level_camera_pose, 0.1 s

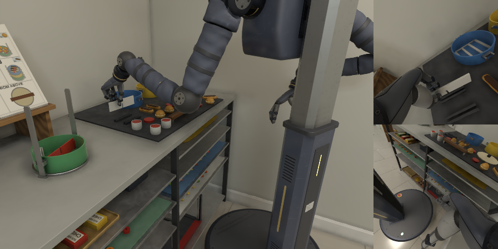R 458 443 1129, 15 92 -36, -97 21 12, 96, tips 15 -12 123, 21 106 124, 4 106 125, -13 107 122, -28 104 102. L -300 361 1106, 5 99 9, 87 0 -49, 0, tips 15 -38 124, 24 -53 126, 7 -54 125, -10 -41 59, -21 -40 53. Base. Camera 1253, 0 39 92, 100 0 0
R614611532515592464403521512096t500500500i500500500m500500500r500500500l500500500 L425590526505599509587500451000t500500500i500500500m500500500r500500500l500500500 B500500500

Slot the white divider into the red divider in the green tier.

L425590526505599509588500452000t501495499i499503499m500503499
